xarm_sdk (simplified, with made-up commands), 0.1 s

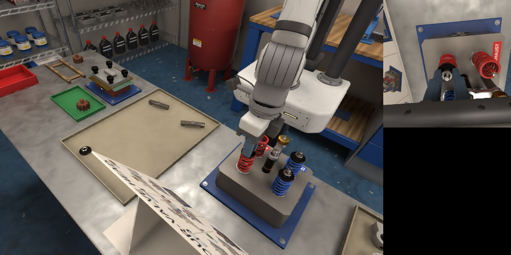R 448 100 161, 0 0 -100, -100 1 0, 17. Base. Camera 841 207 570, -59 -44 -68, -64 77 6
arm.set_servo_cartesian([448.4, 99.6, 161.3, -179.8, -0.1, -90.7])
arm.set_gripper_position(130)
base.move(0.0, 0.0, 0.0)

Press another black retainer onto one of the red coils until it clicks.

arm.set_servo_cartesian([448.6, 99.7, 163.1, -179.8, -0.1, -90.7])
arm.set_gripper_position(0)
